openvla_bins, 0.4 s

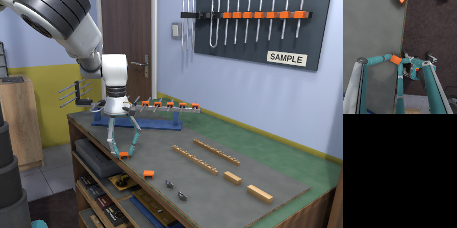R -175 133 941, -2 95 32, -98 5 -21, 21, tips 0 -34 201, 6 6 199, -6 5 199. Base. Camera 453, 2 -95 -32

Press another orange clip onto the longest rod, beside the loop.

128 128 128 128 128 128 5 128 142 124 118 117 122 138 117 122 128 128 128
